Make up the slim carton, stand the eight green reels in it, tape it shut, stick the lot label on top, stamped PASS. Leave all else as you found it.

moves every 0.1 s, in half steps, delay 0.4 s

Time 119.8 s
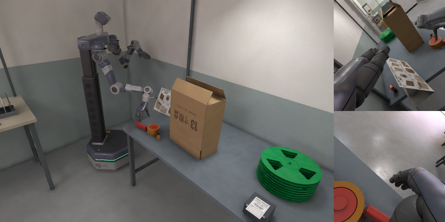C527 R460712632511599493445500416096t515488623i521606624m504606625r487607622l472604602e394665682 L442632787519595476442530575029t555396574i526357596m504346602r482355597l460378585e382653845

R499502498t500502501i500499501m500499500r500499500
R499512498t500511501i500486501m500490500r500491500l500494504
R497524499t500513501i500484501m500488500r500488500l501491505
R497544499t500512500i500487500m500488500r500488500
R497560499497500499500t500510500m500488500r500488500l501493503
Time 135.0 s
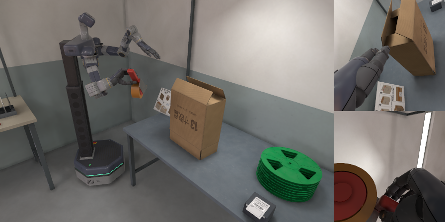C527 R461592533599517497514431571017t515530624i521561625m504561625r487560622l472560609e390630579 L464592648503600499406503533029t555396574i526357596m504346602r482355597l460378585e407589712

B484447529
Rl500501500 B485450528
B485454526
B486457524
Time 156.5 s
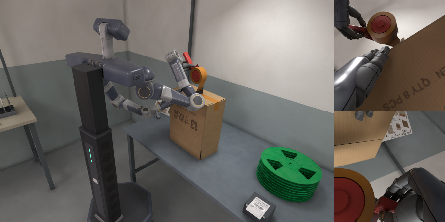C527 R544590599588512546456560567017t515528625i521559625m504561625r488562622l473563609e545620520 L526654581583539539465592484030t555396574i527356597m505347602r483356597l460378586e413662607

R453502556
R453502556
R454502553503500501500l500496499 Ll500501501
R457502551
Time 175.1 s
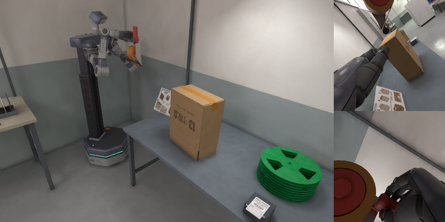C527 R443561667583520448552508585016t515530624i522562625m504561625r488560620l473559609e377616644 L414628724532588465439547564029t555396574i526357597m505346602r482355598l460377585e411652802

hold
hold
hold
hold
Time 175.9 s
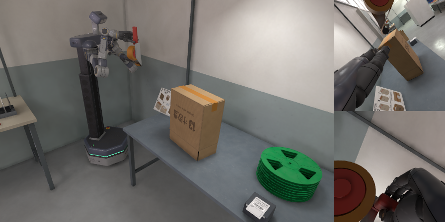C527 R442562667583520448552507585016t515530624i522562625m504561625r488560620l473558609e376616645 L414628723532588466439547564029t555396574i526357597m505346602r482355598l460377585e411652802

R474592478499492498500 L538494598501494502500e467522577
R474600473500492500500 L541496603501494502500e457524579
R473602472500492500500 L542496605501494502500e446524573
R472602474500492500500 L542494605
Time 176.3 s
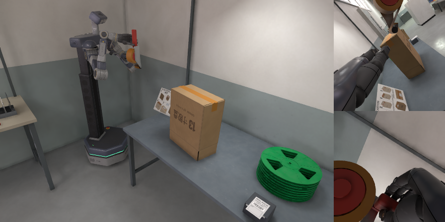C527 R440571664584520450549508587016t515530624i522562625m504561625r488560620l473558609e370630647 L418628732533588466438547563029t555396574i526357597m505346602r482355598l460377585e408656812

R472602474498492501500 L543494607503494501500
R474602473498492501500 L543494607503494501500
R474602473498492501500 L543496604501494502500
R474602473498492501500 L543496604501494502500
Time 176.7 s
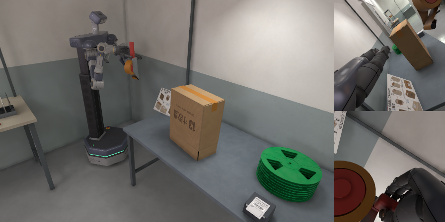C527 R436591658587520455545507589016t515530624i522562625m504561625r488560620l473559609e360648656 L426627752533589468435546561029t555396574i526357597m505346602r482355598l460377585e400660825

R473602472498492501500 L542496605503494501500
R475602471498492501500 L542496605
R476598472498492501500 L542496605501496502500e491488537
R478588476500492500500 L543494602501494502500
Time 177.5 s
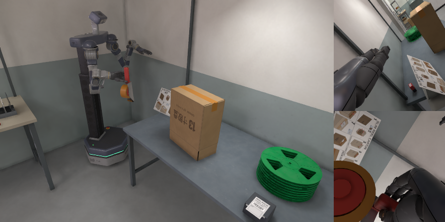C527 R425637646592519466533507594016t515530624i522562625m504561625r488560620l473558609e342670688 L446625797533590472431544557029t555396574i526357597m505346602r482355598l460377585e386661841

L506498519500498500500
hold
hold
hold
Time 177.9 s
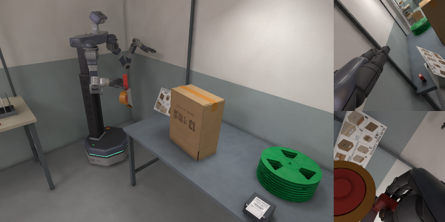C527 R423647643593519468531507595016t515530624i522562625m504561625r488560620l473559609e341671692 L455625816534591474428542555029t555396574i526357597m505346602r482355598l460377585e386658847

Rt493528488r501496498l501499500
hold
R497496499
R496496497 L495498498
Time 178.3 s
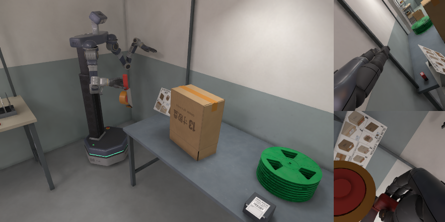C527 R423647643593519468531507595016t515530624i522562625m504561625r488560620l473559609e341671692 L456625819534591474428542554029t555396574i526357597m505346602r482355598l460377585e386657848

Rt493527489i498486495r500497499
hold
hold
hold
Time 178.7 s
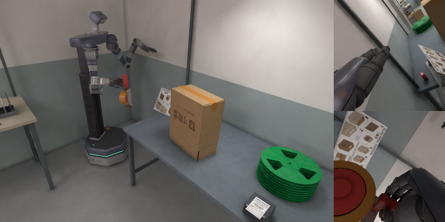C527 R423647643593519468531507595016t516531624i522562625m504561625r489560620l473559609e341671692 L456625819534591474428542554029t555396574i526357597m505346602r482355598l460377585e386657848

R506506503501506502500
R518514504505514504500
R535526506509526509500
R550538507512538514500
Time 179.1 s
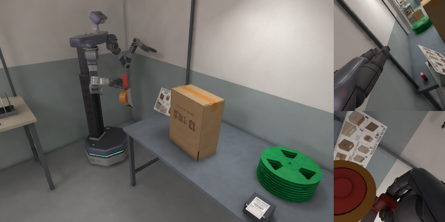C527 R422647643593519468531507595016t515531624i520562625m504561625r488560620l473559609e341671692 L455624818534591474428542554029t555396574i526357597m505346602r482355598l460377585e386657848

R559544508516542516500
R560546506518546515500
R558550502518546513500
R554552498520546512500
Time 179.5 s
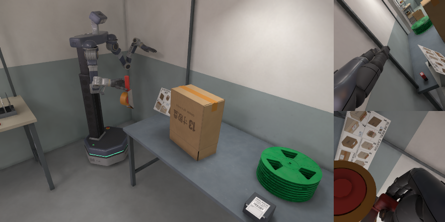C527 R428653643586526456544504589016t515531624i520562625m504562625r488560620l473559609e340672698 L455624818534591475428542554029t555396574i526357597m505346602r482355598l460377585e386657848

R549554494522546511500
R550554491524544510500
R546556488524544507500
R543556488523544505500
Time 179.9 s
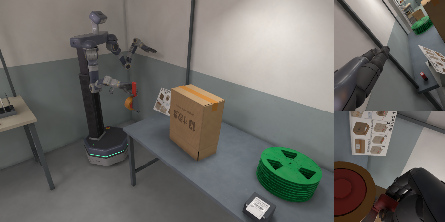C527 R441665643564542435572499570016t515531624i520562625m504562625r488560620l473559609e340672702 L455625818534591474428542554029t555396574i526357597m505346602r482355598l460377585e386657848

R535556485525546504500
R530554484526546502500t495527489l499499500
R524554482525546500500
R522554481524546498500
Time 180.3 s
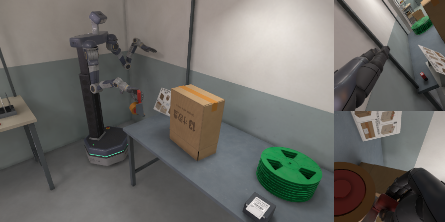C527 R450677640540557428589495545016t515531624i520562625m504562625r488560620l473559609e344672698 L455624818534591474428542554029t555396574i526357597m505346602r482355598l460377585e386657848

R515550482526546497500
R509542484525546495500
R503534485525546495500
R499530485526544493500e537484484
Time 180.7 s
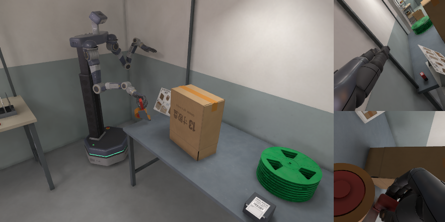C527 R457692636511572432599491507016t515531624i520562625m504562625r488560620l473559609e355670693 L455624818534591474428542554029t555396574i526357597m505346602r482355598l460377585e386657848

R495528487525544491500
R493530488526546493500
R491528491525546491500
R485528494523544487500
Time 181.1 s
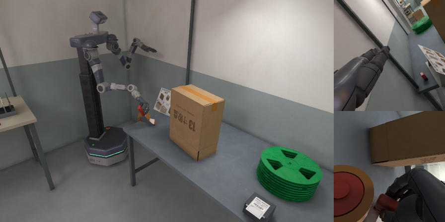C527 R458701633494583444596490475016t514531624i520562625m504562625r488560620l472559609e362668692 L455625818534591474428542554029t555396574i526357597m505346602r482355598l460377585e386657848

R479528500520544487500t498528489i501488496r500497499
R476528502519546485500
R477528504519546485500
R475528505518546483500
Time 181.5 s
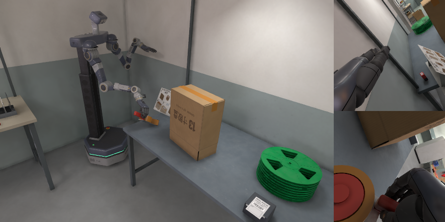C527 R457709631484592464581492443017t513530624i520561625m504562625r488561620l472560609e369664690 L455624818534591474428542554029t555396574i526357597m505346602r482355598l460377585e386657848

R478526510514546483500t500529488i499489496m500495498r500497499l501497499
R480526518509548484500
R481526524506548483500
R481528528504548482500
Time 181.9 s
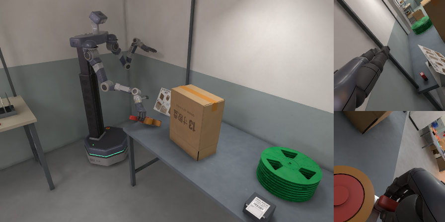C527 R452717632487598486553495415017t513529625i521561625m505561625r488561620l472560609e371664692 L455624818534591474428542554029t555396574i526357597m505346602r482355598l460377585e386657848

R483526528502548483500
R485524527502544483500t501529489l501496499
R488518525501538486500
R491516521500532491500
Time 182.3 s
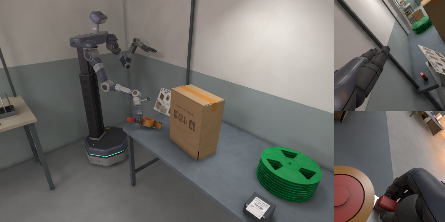C527 R449722636496600495524496403017t513529624i521561625m504561625r488561620l472560609e370665694 L455624818534591474428542554029t555396574i526357597m505346602r482355598l460377585e386657848

R494510519500528491500
R494510519500526491500
R494510519499526494500t502529489m500495499l501497499
R496510518499524494500
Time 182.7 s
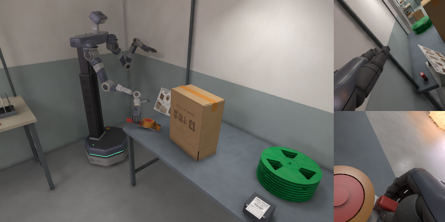C527 R446729643508600495488496401017t513529625i521560624m504561625r488561620l472560609e371665698 L455625818534591474428542554029t555396574i526357597m505346602r482355598l460377585e386657848

R496510518499524494500
R495512516499522494500
R495508512498516496500
R497504506499510498500
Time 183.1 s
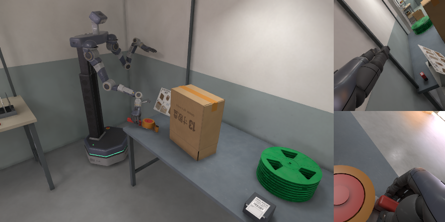C527 R445731646512599492471496405017t513529625i521561625m504561625r488561620l472560609e373664699 L455624818534591474428542554029t555396574i526357597m505346602r482355598l460377585e386657848

R497502504500506500500
Rt502528489l502497499
hold
hold
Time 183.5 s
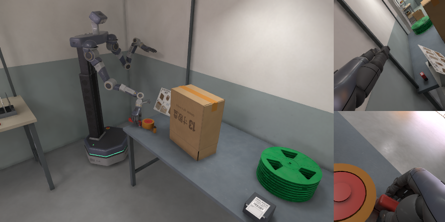C527 R445733650515598488455496411017t514530624i521561625m504562626r488561620l472560609e377662700 L455625818534591474428542554029t555396574i526357597m505346602r482355598l460377585e386657848

hold
R499498498
R501498497
hold
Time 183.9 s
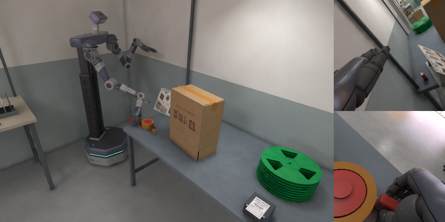C527 R445734650515598488454496412016t515531624i521562625m504562626r488561620l472560609e377662700 L455625818534591474428542554029t555396574i526357597m505346602r482355598l460377585e386657848

hold
hold
Rt500514496i500493498m500497499r500499500l501499500
Rt499500500i500499500m500499500r500501500l500501500
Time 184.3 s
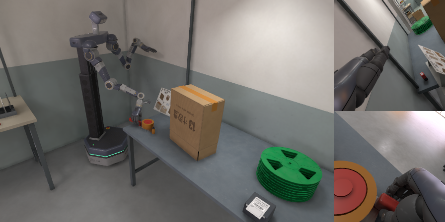C527 R445734650515598488454496412016t515531624i520563625m504562626r488561620l472559609e378662700 L455625818534591474428542554029t555396574i526357597m505346602r482355598l460377585e386657848

Rt500498500i500501500m500502500r500502500l500502500
Rt500498500i500503500m500503500r500503500l500503500
Rt500497500i500504500m500504500r500504500l500504500
Rt500493500i500508500m500508500r500508501l499512500
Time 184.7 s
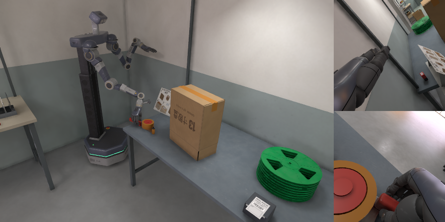C527 R445734650515598488454496412017t516531624i520563625m504562626r488561620l473559609e378662700 L455625818534591474428542554029t555396574i526357597m505346602r482355598l460377585e386657848

R497500499t500486500i500515500m500513499r500515501l500515501
R497500499499500498500t500481500i500519500m500518499r500521501l500522500
Rt500486500i500513500m500515500r500515500
Rm500509500
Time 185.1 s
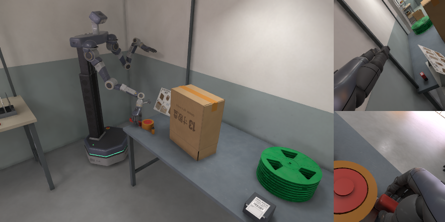C527 R445734650514598488454496412023t515528624i521566625m504565626r488564620l473562609e378662700 L455625818534591474428542554029t555396574i526357597m505346602r482355598l460377585e386657848

Rm500503500l500504500
hold
hold
hold
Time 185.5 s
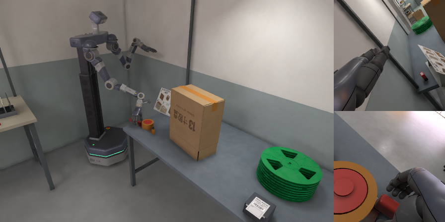C527 R445734650515598487454496412061t515509625i521586626m504585626r488585621l472586609e377662700 L455625818534591474428542554029t555396574i526357597m505346602r482355598l460377585e386657848

hold
hold
hold
hold
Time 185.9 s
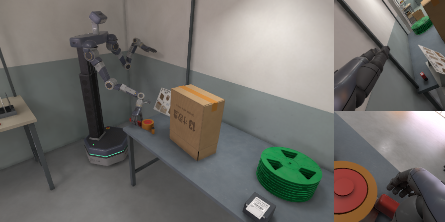C527 R445734650515598487454496412063t515508625i521586626m504586625r488586621l472589609e377662700 L455625818534591474428542554029t555396574i526357597m505346602r482355598l460377585e386657848

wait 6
R497496499
R497490499
R497480499
R498466501
R495452503
R491440505
R487432509
R485428515
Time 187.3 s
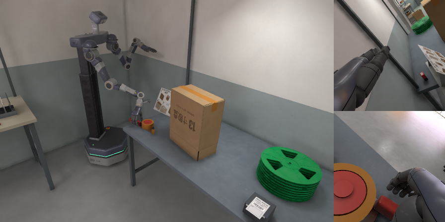C527 R445731650515598487454496412063t515508625i521586626m504586625r488586621l472589609e376663700 L455625818534591474428542554029t555396574i526357597m505346602r482355598l460377585e386657848

R485438515
R490456510
R493476504
R496490500
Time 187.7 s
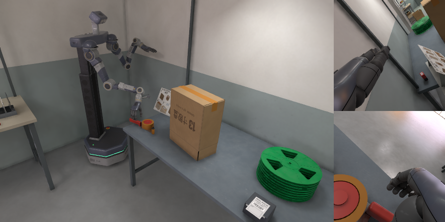C527 R444717652515598487454496412063t515508625i521586626m504586625r488586621l472589609e371665702 L455625818534591474428542554029t555396574i526357597m505346602r482355598l460377585e386657848

R497498499
hold
hold
Rt505502500i501504500m500501500
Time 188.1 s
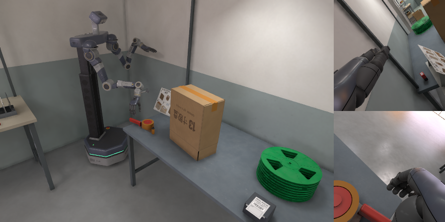C527 R442709654515598487454496412063t515508625i521586626m504586625r488586621l472589609e370666703 L455625819534591474428542554029t555396574i526357597m505346602r482355598l460377585e386657848

Rt531519499i502519497m500510501r499505501l500501499
Rt551543486i503531491m500533498r498518499l498506498
Rt549565468i505546477m500554486r496540491l493520490
Rt519573455i504538476m500549481r496544484l490527483
Rt492557462m501530483r497534482l491524481
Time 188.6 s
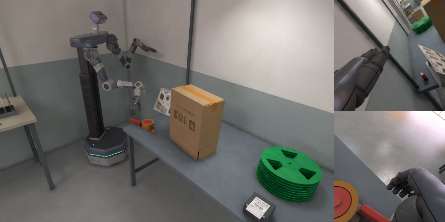C527 R442709654515598487454496412064t524511625i521592625m504589626r488587621l472588609e370666703 L455625818534591474428542554029t555396574i526357597m505346602r482355598l460377585e386657848

Rt483532478i501509491m501512489r499515489
Ri501504496m500507492r499510491
Rt492504499m500505495r499507493
Rt496502500i500501499l499504496
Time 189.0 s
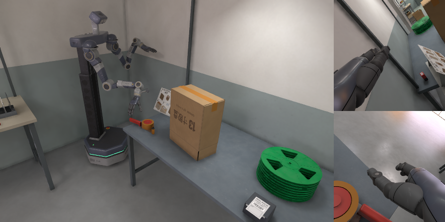C527 R442709654515598487454496412043t575582588i526638603m504643612r484630611l465609599e370666703 L455625818534591474428542554029t555396574i526357597m505346602r482355598l460377585e386657848

R497502499503498501500
R499504498506496499500
R499506498511492499500l500500499e495502487
R499508498515488499500t501500500l500500499
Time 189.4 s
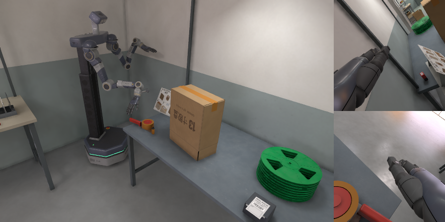C527 R442709654515598487454496412030t556603575i527644597m504654602r482645598l461619590e370666703 L455625818534591474428542554029t555396574i526357597m505346602r482355598l460377585e386657848

R500508500517486498500l500499500e489502481
R500510504520482496500l499503496e485504476
R501510506524478494500l499504495e480504477
R501510511526474493500t499501500e478504476
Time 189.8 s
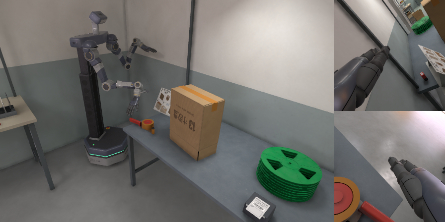C527 R442710654516599496459503409030t556604575i527643597m504653602r482645597l461619590e369666701 L455625818534591474428542554029t555396574i526357597m505346602r482355598l460377585e386657848

R502506517528470489500e475506475
R504502523529466486500e470506478
R506494531529464482500t496501500e468506479
R506488540529462477500t495502500e464506481
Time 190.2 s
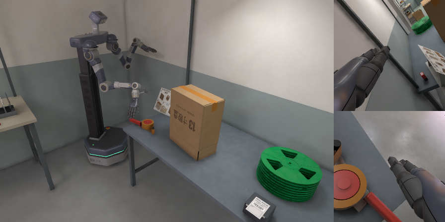C527 R443713656519597516475520405030t557603575i527643597m504653602r482645597l460620589e364667696 L455624818534591474428542554029t555396574i526357597m505346602r482355598l460377585e386657848

R505480547528460473500t495502500e460506485
R507468553528458468500t501500500e459506488
R507456558527458462500t502499500e459506493
R506444561524458457500t501500500e460506497
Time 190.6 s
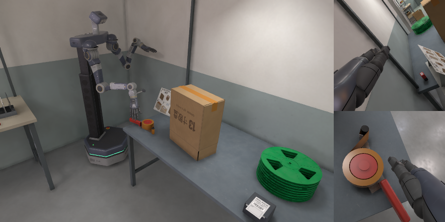C527 R445712664523588542505542409030t555604574i527643597m504653602r482645597l460620589e357669691 L455625818534591474428542554029t555396574i526357597m505346602r482355598l460377585e386657848

R503432564522460453500t501500500e460504502
R502420565520464450500e462504505
R502408561520470445500t501500500e465504508
R499398556519474444500t501500500e468504513
